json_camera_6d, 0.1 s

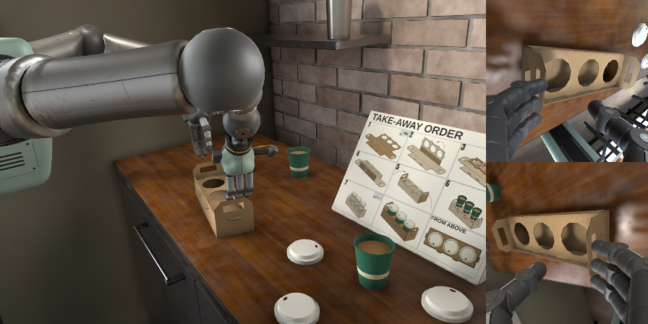R -24 48 987, -9 57 81, 25 81 -54, 50, tips 0 -33 145, 23 36 147, 0 35 147, -23 34 147. L -116 -47 1253, 25 94 -23, 25 -29 -92, 54, tips 0 33 145, 23 -30 146, 0 -38 147, -23 -37 147. Base. Camera 1452, -8 -93 -36
{"right": {"position": [-0.024, 0.048, 0.987], "rotation": [0.965, -0.151, 0.214, 0.246, 0.805, -0.540], "gripper": 0.050, "thumb": [0.000, -0.033, 0.145], "index": [0.023, 0.036, 0.147], "middle": [0.000, 0.035, 0.147], "ring": [-0.023, 0.034, 0.147]}, "left": {"position": [-0.116, -0.047, 1.253], "rotation": [0.935, -0.175, 0.310, 0.251, -0.292, -0.923], "gripper": 0.054, "thumb": [0.000, 0.033, 0.145], "index": [0.023, -0.030, 0.146], "middle": [0.000, -0.038, 0.147], "ring": [-0.023, -0.037, 0.147]}, "base": [0.000, 0.000, 0.000]}

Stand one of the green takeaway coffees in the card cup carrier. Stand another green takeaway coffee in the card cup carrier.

{"right": {"position": [0.002, 0.051, 0.964], "rotation": [0.991, -0.051, 0.121, 0.115, 0.786, -0.608], "gripper": 0.062, "thumb": [0.000, -0.043, 0.145], "index": [0.023, 0.041, 0.147], "middle": [0.000, 0.041, 0.147], "ring": [-0.023, 0.040, 0.147]}, "left": {"position": [-0.113, -0.060, 1.258], "rotation": [0.878, -0.145, 0.457, 0.405, -0.287, -0.868], "gripper": 0.065, "thumb": [0.000, 0.043, 0.145], "index": [0.023, -0.041, 0.146], "middle": [0.000, -0.042, 0.146], "ring": [-0.023, -0.042, 0.146]}, "base": [0.000, 0.000, 0.000]}
